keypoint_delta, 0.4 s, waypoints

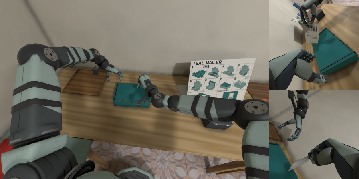R 30 461 466, -24 71 67, -25 -71 66, 0, tips 11 37 102, 18 39 104, 2 41 103, -9 36 101. L -132 503 530, -5 100 -2, -98 -5 -19, 65, tips 13 0 105, 18 -78 105, 3 -78 105, -10 -79 102. Base. Head 20 49. Camera 654, 0 75 66, 100 0 0

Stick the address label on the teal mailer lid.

R464501519499499499498499499t507520489i497483489m502494497r500500500 L500500500t500501500i500500500m500499500r500500500 B500500500 E499500
